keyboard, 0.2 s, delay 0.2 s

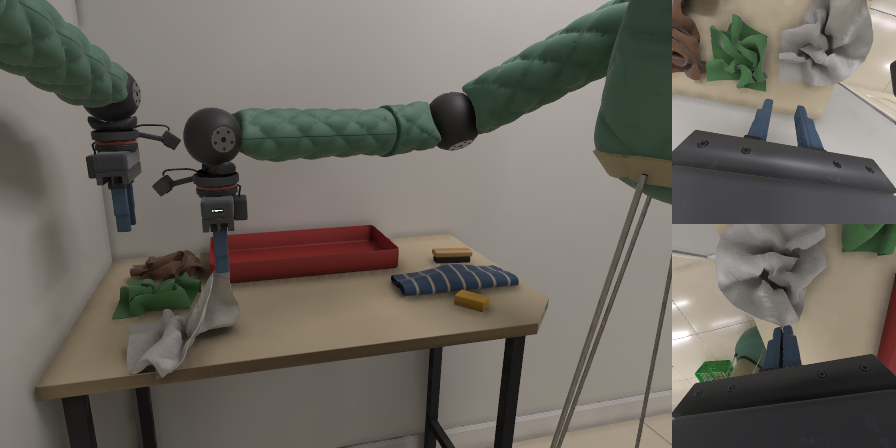R -189 280 730, 0 100 1, -22 -1 98, 2. L -355 216 766, 0 100 0, 21 0 -98, 32. Base. Camera 417, 0 28 96, 100 0 0

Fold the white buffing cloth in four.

R> d13 r22 w11 x2
